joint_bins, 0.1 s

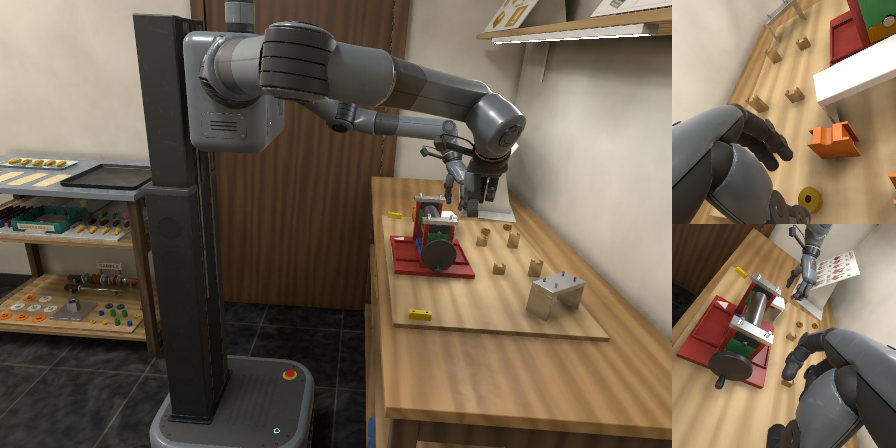R joints 69 78 -73 103 120 -52 -48, 569 -211 987, 1 1 -100, 26 97 1, 28, tips 18 16 108, 27 77 109, 6 44 75, -13 40 66. L joints 39 43 -27 61 84 -66 -58, 660 316 832, 1 -1 -100, -53 85 -1, 47, tips 17 -15 124, 26 -79 125, 6 -79 124, -13 -40 67. Torso joints 685. Base. Camera 334 -1068 1283, -4 93 -37, 100 6 4

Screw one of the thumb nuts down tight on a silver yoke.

128 128 128 128 128 128 128 73 128 128 128 128 128 128 128 128 128 128 128 128 128 126 128 124 128 129 125 126 128 128 128 128 128 128 128 128 128 128 128 128 128 128 128 128
